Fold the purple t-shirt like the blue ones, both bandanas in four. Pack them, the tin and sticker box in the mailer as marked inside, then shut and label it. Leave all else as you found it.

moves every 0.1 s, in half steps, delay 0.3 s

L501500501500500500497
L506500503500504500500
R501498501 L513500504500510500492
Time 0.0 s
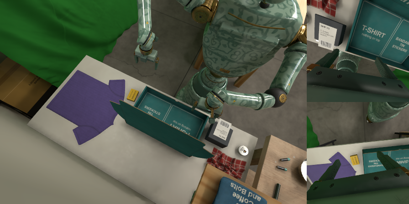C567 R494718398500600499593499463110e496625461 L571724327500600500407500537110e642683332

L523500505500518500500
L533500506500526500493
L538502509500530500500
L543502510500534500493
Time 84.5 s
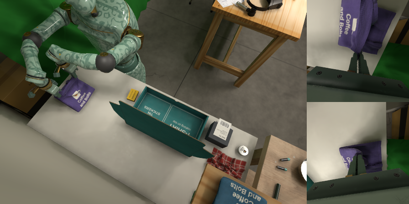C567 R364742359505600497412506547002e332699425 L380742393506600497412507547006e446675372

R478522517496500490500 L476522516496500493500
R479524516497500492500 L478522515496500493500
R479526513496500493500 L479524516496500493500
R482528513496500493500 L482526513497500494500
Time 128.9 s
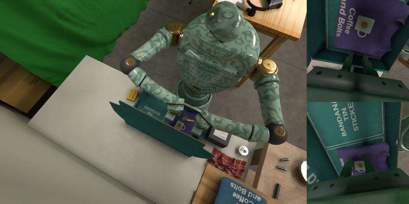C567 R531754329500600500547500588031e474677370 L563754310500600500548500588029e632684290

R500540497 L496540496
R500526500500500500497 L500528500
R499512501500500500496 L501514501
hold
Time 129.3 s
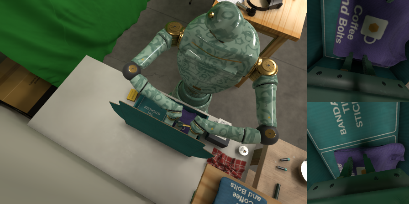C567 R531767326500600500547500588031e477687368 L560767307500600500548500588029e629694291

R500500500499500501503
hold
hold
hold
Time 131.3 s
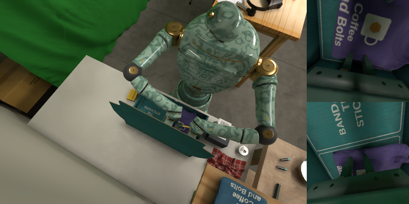C567 R531768325500600500547501588030e477688367 L560769307500600500548500588029e629695291

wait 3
R500500497 L500500500
R498500493 L498500496
R496500490 L497500494
R496500490 L497500494
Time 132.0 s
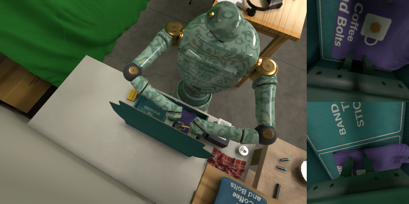C567 R531768325500600500547501588030e477688367 L560769307500600500548500588029e629695291

R497500492 L497500494
R496500490 L498502496
R496500490 L498500496
R497502492 L497500494
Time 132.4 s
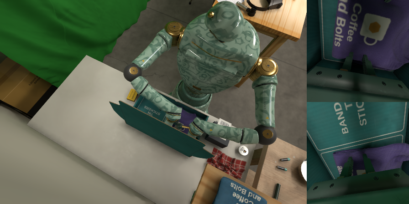C567 R530768323500600500547501588030e478689367 L559769306500600500548500588029e628695291

R497500489 L497500494
R497500489500502500500 L496500496
R496500490 L497500494
R496500490500500500500 L497500494
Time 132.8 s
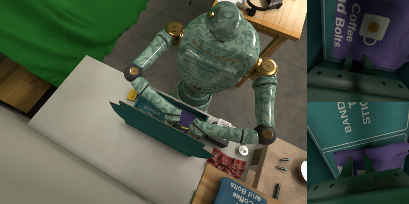C567 R529769321500600500547500588030e478689366 L559769305500600500548500588029e628695292

hold
hold
hold
hold
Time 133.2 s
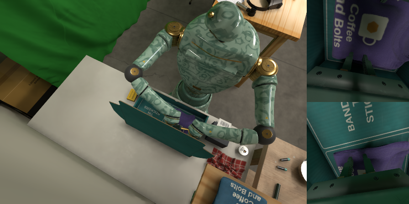C567 R528768319500600500548500588030e479689366 L558769304500600500548500588029e628695292

hold
R500500497 L499500499
R497500494 L498500496
R497500494 L498502496
R497500494 L498500496
R497502494
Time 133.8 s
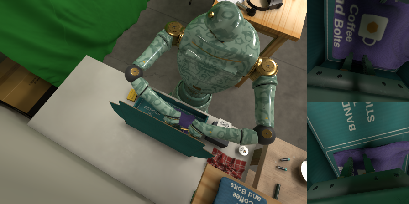C567 R528768319500600500548500588030e479689366 L558769304500600500548500588029e628695292

R497502494 L498500496
hold
hold
hold
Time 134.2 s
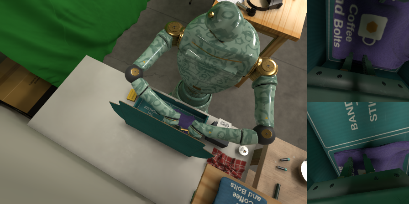C567 R528768317500600500548500588030e479689366 L558769303500600500548500588029e627696292

hold
R500486500 L499488501
R499470501 L499470501
R500454503 L500450503
R503440506 L502438504499496499500
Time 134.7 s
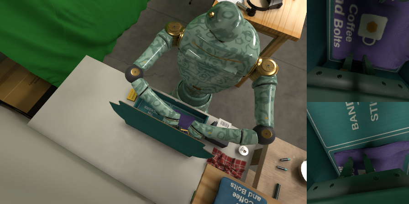C567 R527768317500600500548500588030e479690366 L558769302500600500548500588029e627696292

R507430510 L507430507499490499500
R510428515 L513426512500482500500
R516428526 L526426516501474499500
R522428535 L536428523501470499500
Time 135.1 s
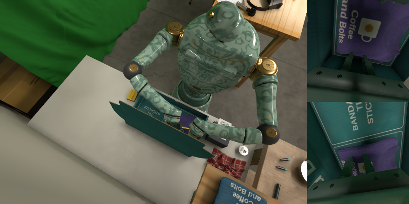C567 R528757318500600500548500588030e478683366 L558757303500600499546501589029e628689291

R524434539 L542436526500468500500
R522444538 L543446524500466500500
R519456529 L537456519501466499500
R516466524 L531464513501466499500
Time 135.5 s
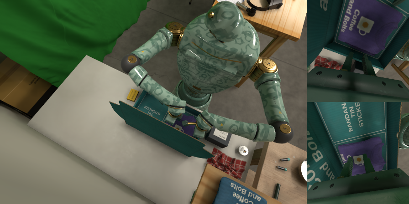C567 R532740325499600499548501588030e476669369 L565740307500600499524501597029e635674290

R515470522 L530470512501466499500
R513470521 L529472513500466500500
R513472518 L526474511500464500500
R512476517 L524476509501464499500
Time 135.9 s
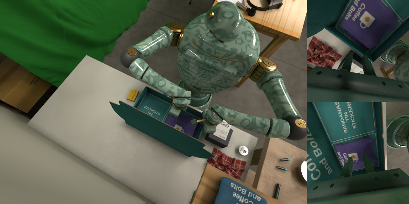C567 R535732330499600500548501588030e477663370 L572732310500600499502501600029e640667291

R510482515 L523480508501466499500
R510484512 L523482508500466500500
R509486511 L520486505500466500500
R506490508 L517492505500470500500
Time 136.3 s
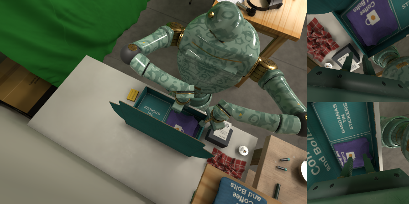C567 R538726335499600500548500588030e477658372 L578726313501600499471501596029e647659294

R504494504 L511496503500476500500
L508498500500484500500
hold
L501498501500498500500
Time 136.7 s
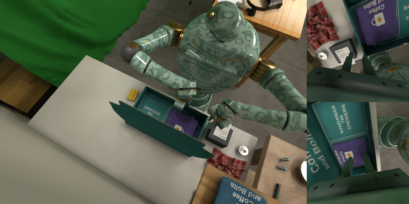C567 R540724336499600500547500588030e478656372 L582724314500600499450501587029e651656296

hold
hold
hold
B500505500
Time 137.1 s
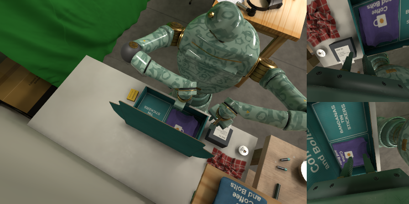C567 R540724336499600500547500588030e478656372 L582724313500600500447501585029e651656296

B500515500
B500525499
R507498498500500500500 B500534499
B500542498
R501500501 B500548498
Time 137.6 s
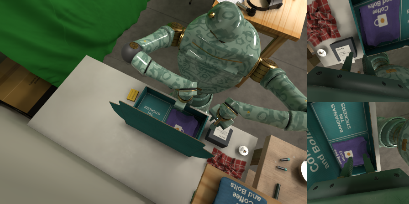C567 R541724335500600500548500588030e481656371 L584724313501600499447501585029e654656294

B500551498
B500554498
B500555498
B500553498
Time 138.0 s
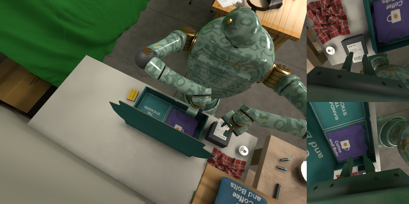C567 R557724327500600500548500588030e496656363 L600724304500600499447501585029e669656286

B500548499
B500542499
B500535499
B500527499
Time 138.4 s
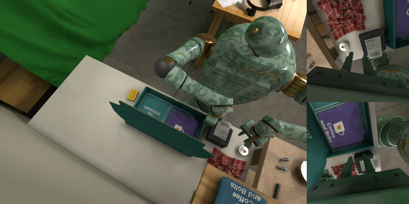C567 R581724315500600500549500587030e521656350 L623724291500600500448500585029e694656272

B500517499
hold
hold
hold
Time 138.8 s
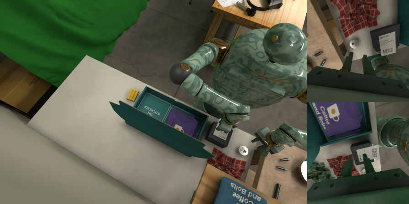C567 R592724308500600500549500587030e531656345 L635724285500600500448500586029e703656266

hold
hold
hold
hold
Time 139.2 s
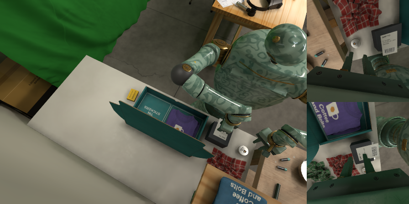C567 R593724308500600500549500587030e532656345 L635724285500600499448501586029e704656266

R500500497500494500500 L501500499500504500500
R501500493500486500500 L503500494499510499500
R500500489500478500500 L503502491500514497500
R500502486501472499497 L504504490500518497500
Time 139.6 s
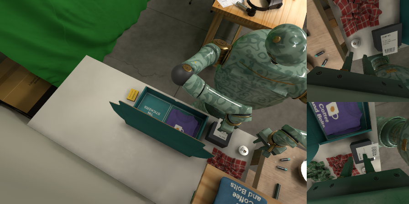C567 R593724308500600500548500588030e532656344 L635724284500600499449501586029e704656266

R500506483501468499500 L504506487498522496500
R502506480501464499500 L505508486498524496500
R502508480501464499500 L505510486498524496500
R502510483499466499500 L505512486498524496497
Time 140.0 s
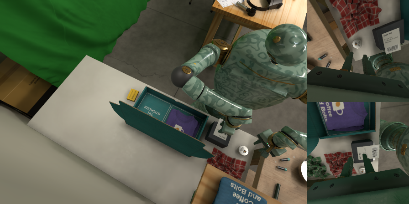C567 R593725305500600501532499595027e532660343 L636725282502600499460502591029e704658265

R502510483499464499500 L502514486501524496500
R504512482501464499497 L502514486501524496500
R504512482501466499500 L504516484498524496500
R504512482500466500500 L504518487497524497500
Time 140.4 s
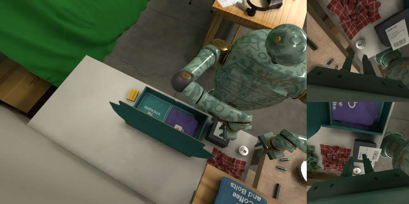C567 R593727300501600501505499600027e533665340 L637728279505600498477503597026e704661264

R505514483500464500500 L504518487498524496500
R505516483500464497500 L502518486498522496500
R505516483500466497500 L501520487498522496500
R505518483501466499500 L501522487501522496500
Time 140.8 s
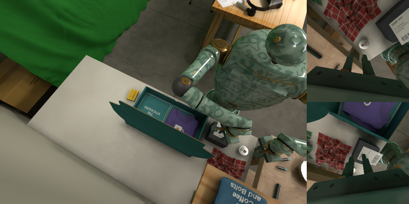C567 R594729297501600503481498598024e534670338 L637731276507600496494504600026e704664263

R505520483500464497500 L502526486501522496500
R508524483500464497500 L502530486500522497500
R508530483500466497500 L501532487501522496500
R508532483501466496500 L501536487500522494500
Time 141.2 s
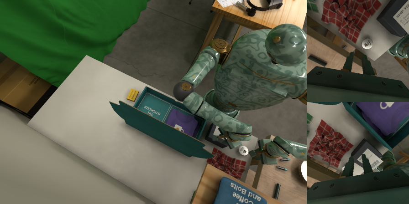C567 R595733293502600504455497589024e537676335 L638736273510599495511504599026e703668262

R510534484501466496500 L501538487498522496500
R510536484500466497500 L501540487500522497500
R510534484500466497500 L501540487501520496500
R508532486500468497500 L500538489501518496500
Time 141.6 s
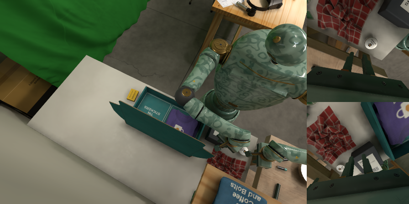C567 R597739288504600506432498574024e539684332 L638743269513599494528502596026e701673261

R507526490501476499500 L500530492500514497500
R506520494500484500500 L500522494499510499500
R503510497 L501510499500506500500
R501502499499498499500
